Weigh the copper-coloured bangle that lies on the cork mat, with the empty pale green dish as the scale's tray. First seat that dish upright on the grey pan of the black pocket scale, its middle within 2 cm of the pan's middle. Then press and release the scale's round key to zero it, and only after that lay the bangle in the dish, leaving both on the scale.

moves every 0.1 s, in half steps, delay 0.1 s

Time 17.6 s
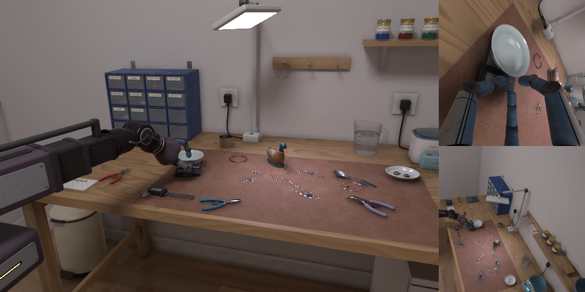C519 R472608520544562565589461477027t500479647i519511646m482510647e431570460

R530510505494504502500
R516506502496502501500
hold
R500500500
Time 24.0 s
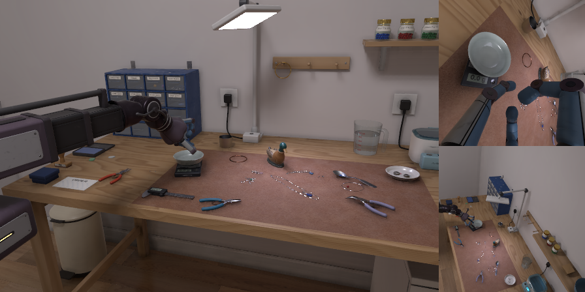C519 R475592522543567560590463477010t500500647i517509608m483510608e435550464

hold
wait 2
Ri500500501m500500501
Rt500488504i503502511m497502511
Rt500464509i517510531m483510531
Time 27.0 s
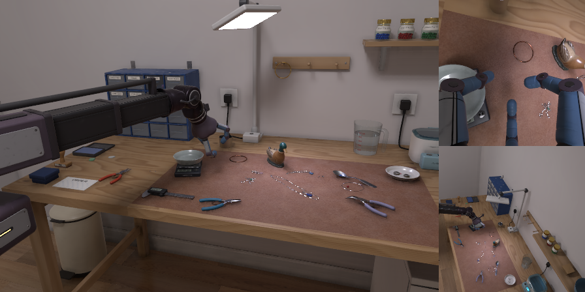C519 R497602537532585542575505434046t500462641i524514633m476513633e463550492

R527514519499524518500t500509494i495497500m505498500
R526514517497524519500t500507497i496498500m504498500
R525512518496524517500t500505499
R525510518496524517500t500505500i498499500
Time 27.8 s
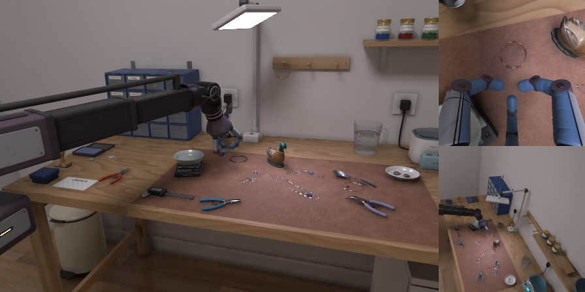C519 R506607544524593530548515414024t500478632i516510633m484510632e477550507

R523510514495524515500t500503499i496498498m504498498
R523508514495526515500t500501501i502501501m498501501
R521508515495526515500t500502501i502501501m498501501
R520508513493524514500
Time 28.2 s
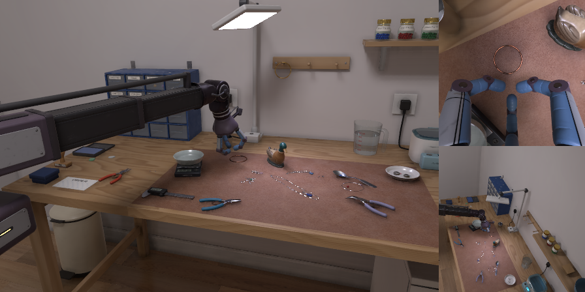C519 R510609546519595524534516407019t500480632i514508631m486508631e483550512

R520508513493524514500
R520506513493526514500
R518506512493526514500
R518506512493526514500
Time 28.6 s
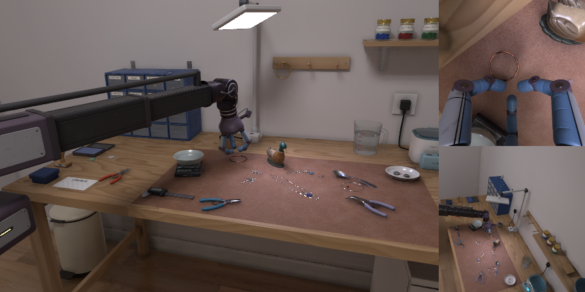C519 R514610549513598516514514402021t500481633i516509632m484509632e491550520

R518504512492524512500
R518504512492524512500
R515504511491524510500
R513502510491524510500
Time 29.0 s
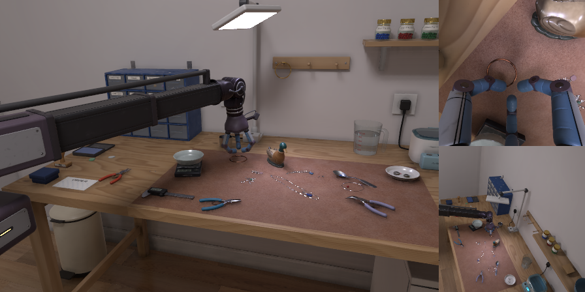C519 R517611551508599510499510400021t500481633i516509632m484509632e496550525

R512502508491522510500
R511500506493518509500
R509500505492516507500
R507500506493512505500
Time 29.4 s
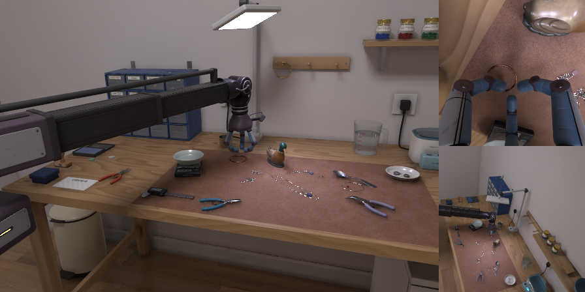C519 R519611552502600503483503401021t500481633i516509632m484509632e503550531

R506500504495510504500
hold
hold
hold
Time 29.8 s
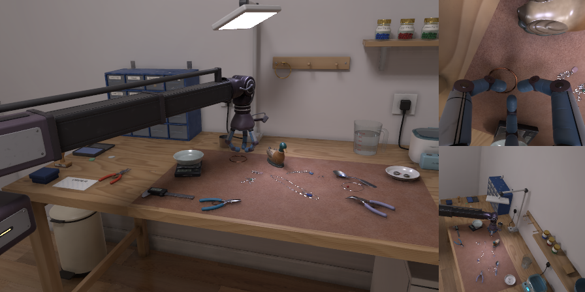C519 R520612553500600500478500403021t500481633i516509632m484509632e505550533

R500502500
R500510500e499510503
R500526500e499526503
R500542500e499540503
R500548500500502500500e501548502
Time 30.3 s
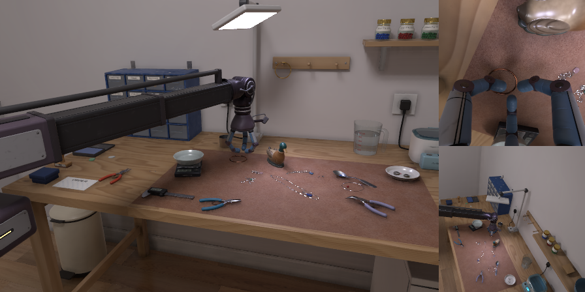C519 R520613553500600500478500403021t500481633i516509632m484509632e504552533

R500542500e501542502
R500524500e501524502
hold
hold
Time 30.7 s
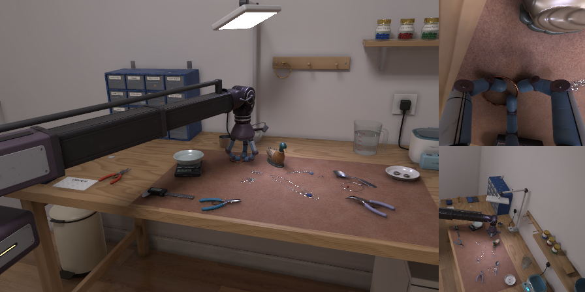C519 R520621553500600500477500403021t500481633i516509632m484509632e504560533

hold
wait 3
R500502500
R500506500
R500508500
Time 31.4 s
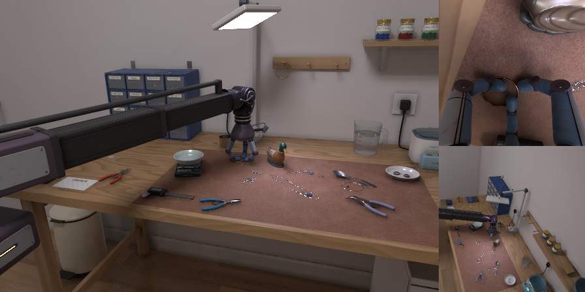C519 R520621553500600500477500403021t500481633i516509632m484509632e504560533

hold
R500500500
hold
Ri501500501m500501501
Rt500499501
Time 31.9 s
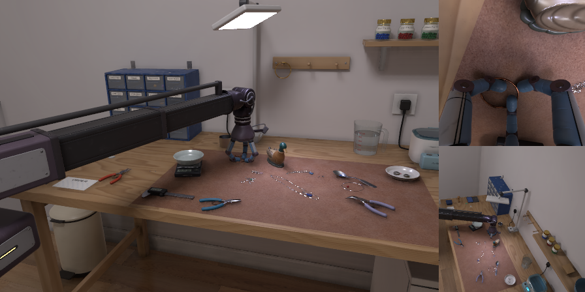C519 R520622553500600500477500403021t500481633i516509632m484509632e505560533

hold
Rt500500501i500500501m500500501
Rt500505500i496498500m504498500
hold
Ri496497500m504498500
Rt500504500i496497500m504498500
Rt500504500i496498500m504498500
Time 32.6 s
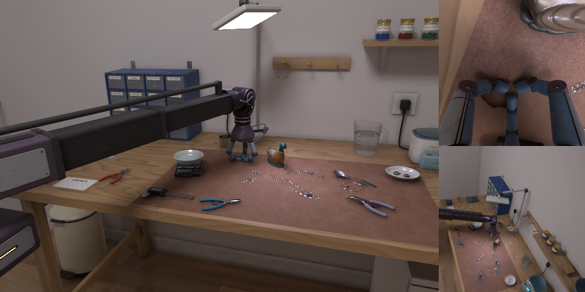C519 R520622553500600500477500403012t500486632i512507632m488507632e505560533

Ri496498500m504498500
Rt500504500i496498500m504498500
Rt500504500i501500500m504498500
Rt500504500m504498500
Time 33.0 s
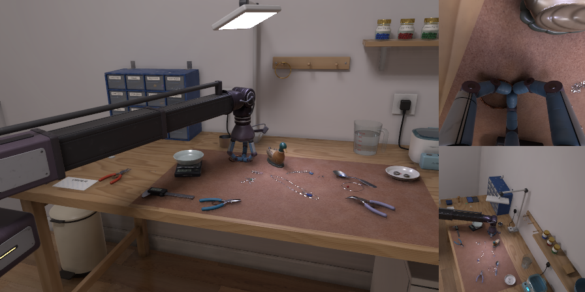C519 R520622553500600500477500403004t500491632i509505632m492505632e505560533

R500500500t500504500m504498500
Rt500501499i497498498m502499498
Rt500503497i494497497m505497496
Rt500504497i493496497m506496496
Ri492496496m506496496
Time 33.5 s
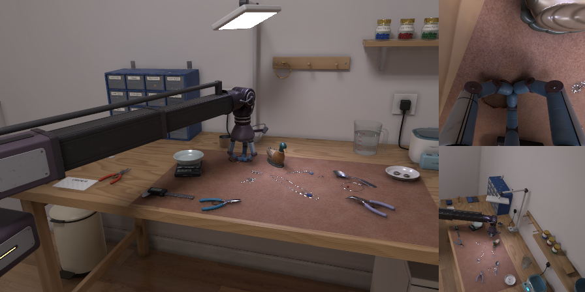C519 R520622553500600500477500403002t500493632i510505632m493504632e504560533

Rt500505497i492496495m507496495
Rt500506496i491495494m508496494
Rm509495494
Rt500507495i490495493m509495493
R500494500i489494493m510494492e500492500
R500480500e500478500
R500464500t500508494i488494491m511494491e500464500
R500458500e500458500
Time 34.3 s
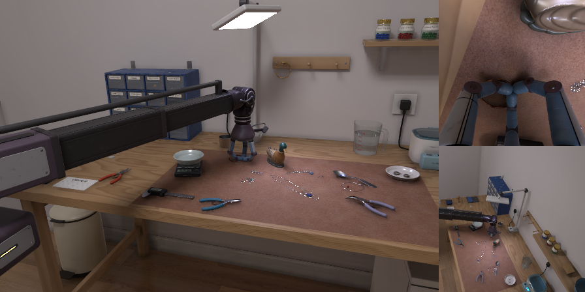C519 R520620553500600500477500403002t500492633i510505633m493504633e504557533

R500466500e500468500
hold
hold
hold
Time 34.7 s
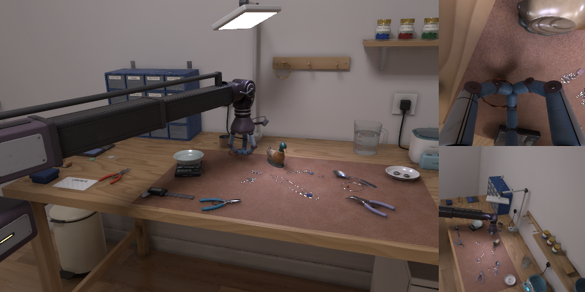C519 R520615553500600500477500403002t500492633i510505633m493504633e504553533

hold
hold
R499500498505492496500
R497498497510482492500
R492498497512472487500
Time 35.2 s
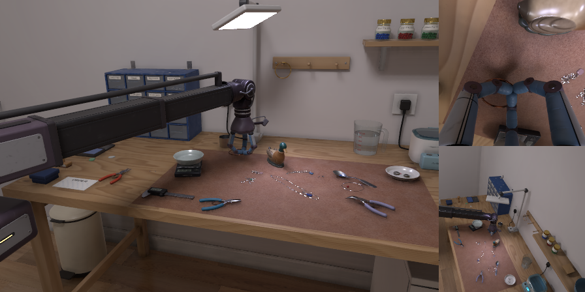C519 R520615553501600502480502402002t500492633i510505633m493504633e503553532

R492496497515466483500
R490494497516464481500
R491492495516464481500
R490490496515464479500
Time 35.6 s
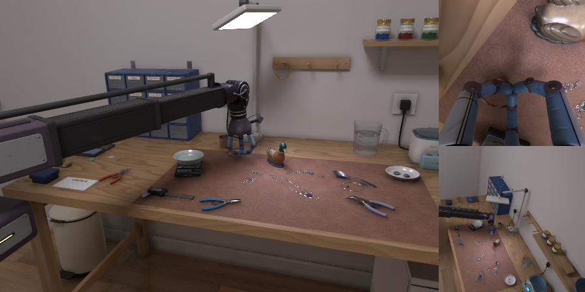C519 R519614553509599511499511401002t500492633i510505633m493504633e498553527

R490488496514464477500
R490486496513464478500
R490484496512466476500
R490482496511466474500
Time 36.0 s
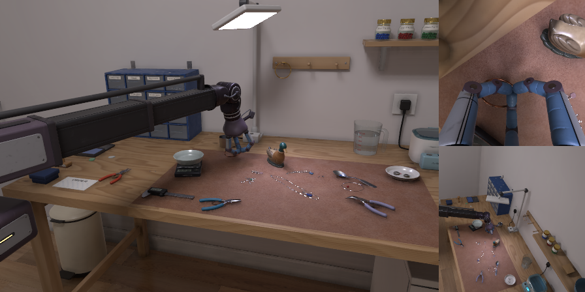C519 R517612552519596523524518405002t500492633i509505633m493504633e490553519

R488480496511466474500
R488478496510466472500
R490478496508468473500
R487474494508468471500
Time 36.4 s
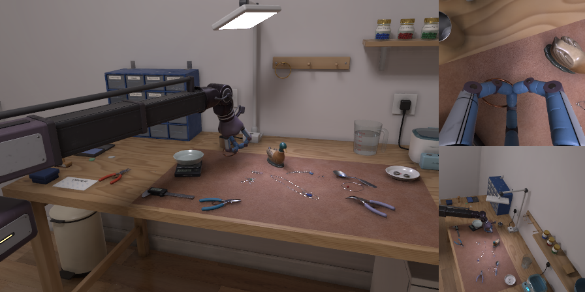C519 R515608552529589536550518415002t500492633i509505633m493504633e481553509

R487472494510470470500
R484470493509470468500
R484468493506472467500
R483468494506472467500
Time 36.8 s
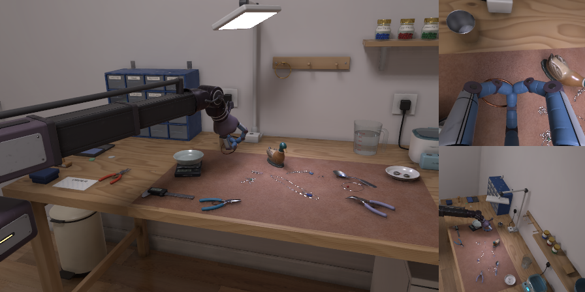C519 R513603551536581546567512427002t500492633i509505633m493504633e476553504

R481466495505472465500
R478464494505472465500
R474464493505474464500
R468464491503474464500
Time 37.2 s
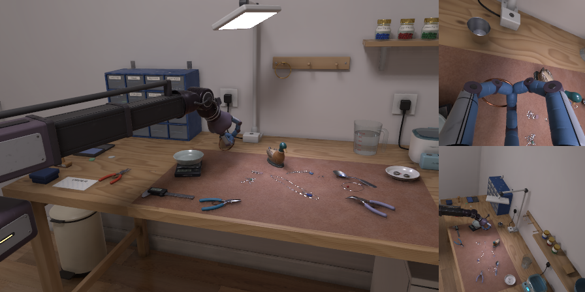C519 R510596551544569557581496442002t500493633i509505633m493504633e466553495

R461466490501474465500
R450468488497474467500
R436472485495474467500
R416482480491472471500
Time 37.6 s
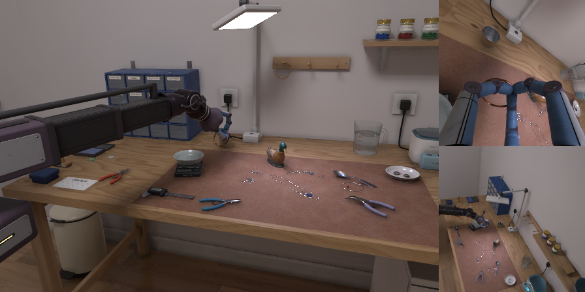C519 R503590549548560564587479455002t500493633i509505633m493504633e459554489

R399492474486470476500
R388506474483474485500
R391520475481478495500
R420540485475486508500
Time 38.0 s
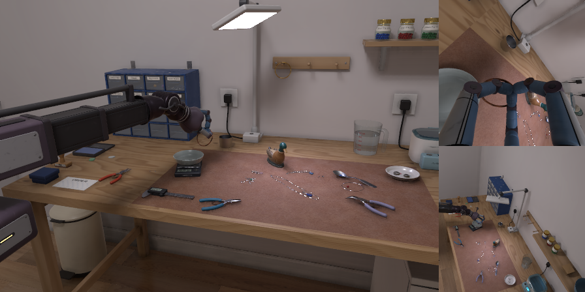C519 R486588545545557568588462473002t500493633i509505633m493504633e444553482

R455556495468492517500
R480562504466498522500
R492558507466498522500
R499550507467500520500
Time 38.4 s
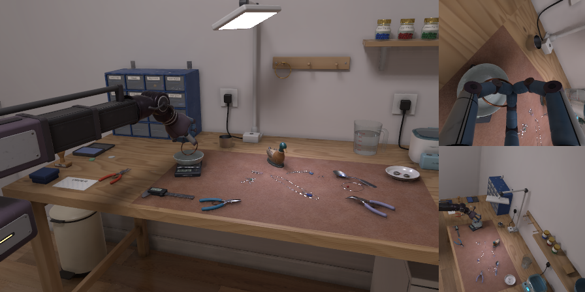C519 R474597543536572559593465486002t500493633i509505633m493504633e439553485

R500542506469500519500
R500536506473500518500
R502530506476500516500
R504524505477500513500
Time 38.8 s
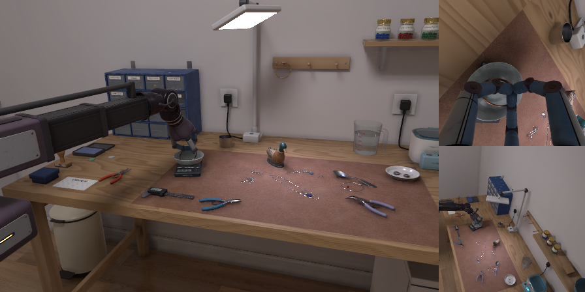C519 R473607544525587542597476493002t500493633i509505633m493504633e446553498

R504520505481500512500
R502516506482500509500
R501512504486500508500
R501508502491500506500
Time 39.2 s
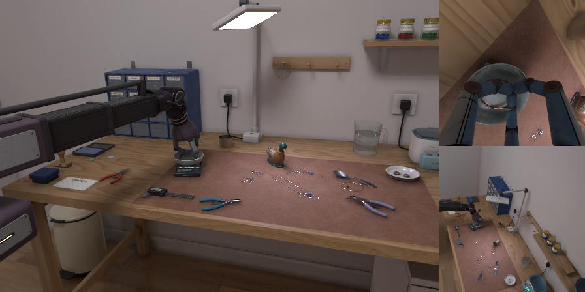C519 R474610544519593532598481495002t500493633i509505633m493504633e449553503

hold
hold
hold
Rt500506495i490494492m509495492
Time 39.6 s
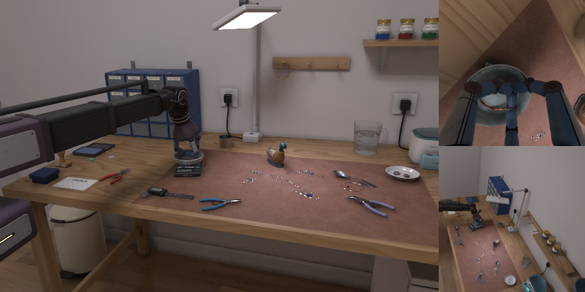C519 R474611545517594528599484496002t500493633i509505633m493504633e451553506

Rt500501497i495497496m504498496
Rt500495499i501501499m497502499
Rt500493500i503503500m494504500
Rt500493501i504503501m494505501
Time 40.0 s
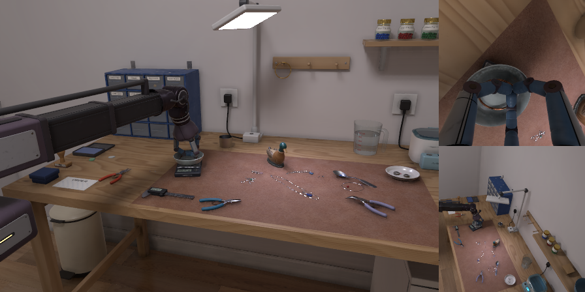C519 R474611545517594528599484496004t500490631i510505632m492504632e451553506

hold
Ri502501500
hold
Rt500501500
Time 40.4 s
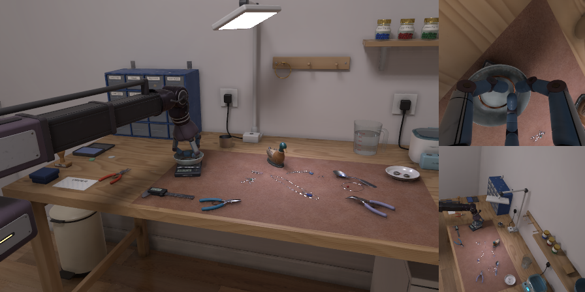C519 R474611545517594528599484496015t500484633i513507633m487508633e451553506

hold
Rm500499500
hold
hold
R499494498507500495500t500494500i504503500m495503500
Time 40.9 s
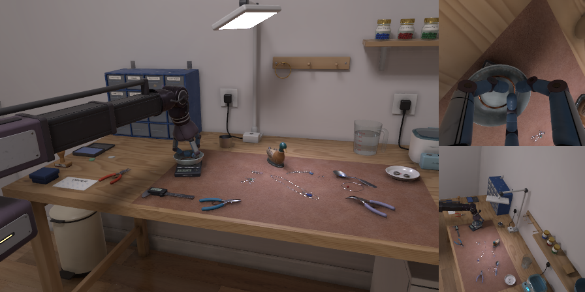C519 R474611545517594528599484496014t500485633i514508632m487507633e451553506

R499486496515500490500t500488501i509505501m491506500
R495474493526500483500t500484501i514508500m486508500
R494466490531500481500t500484505i516509507m484509507
R492458486535500479500t500488505m488507507
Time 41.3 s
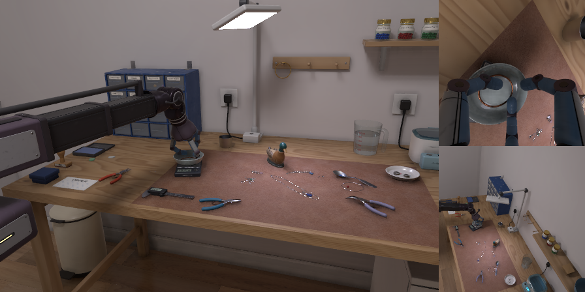C519 R473607544525588541597476493043t500470634i525515634m474515634e445553497

R491452484537500479500
R487448479536500477500
R481444469534500478500t500499501
R468448446531500481500t500499501
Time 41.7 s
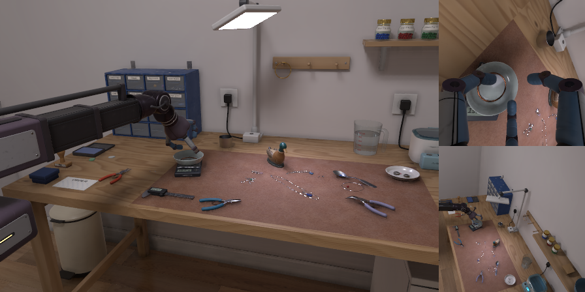C519 R472599542535574557593466487058t500463639i532519639m468519640e439553487

R455454426526500485500t500501500
R448464415519500488500t500500499
R448476415514500492500t500499500
R453484422509500494500
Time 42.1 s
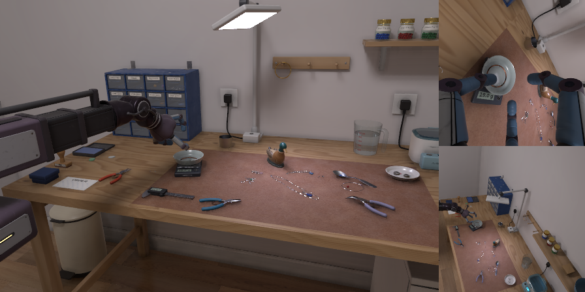C519 R463590526541560568590460481059t500463639i532519639m468519640e425553463

R458490428
R463494440503500497500
R468496448
R480498467502500499500
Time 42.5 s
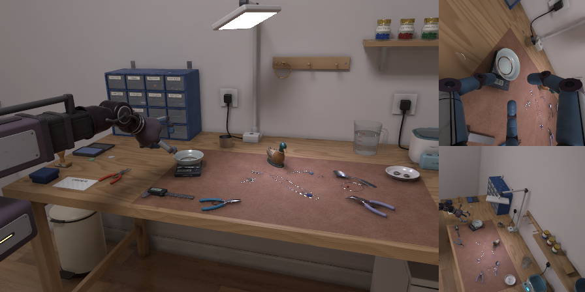C519 R456589515542558570589459480059t500462639i532519639m468519640e418553452

hold
R499500498
hold
hold
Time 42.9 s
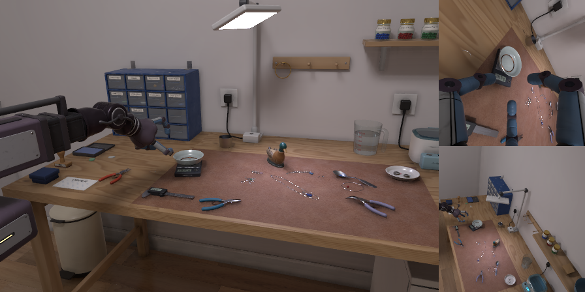C519 R455589512542557570589459480059t500462639i532519639m468519640e416553448

hold
hold
hold
hold
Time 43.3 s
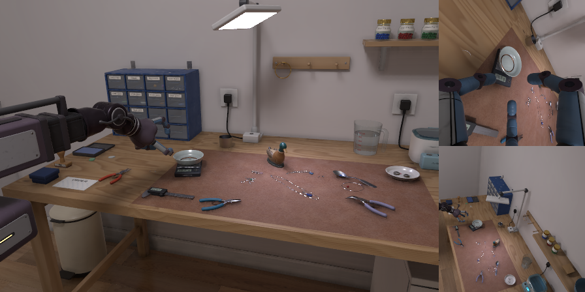C519 R455589512542557570589459480059t500462639i532519639m468519640e416553448

hold
hold
hold
hold
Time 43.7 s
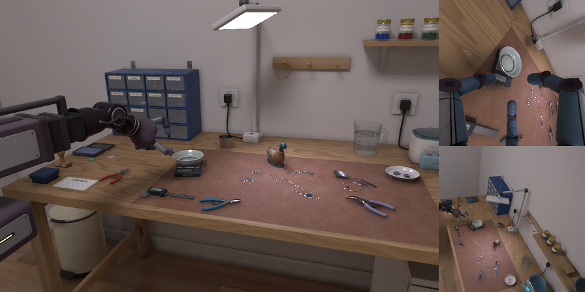C519 R455589512542557570589459480059t500462639i532519639m468519640e416553448

done
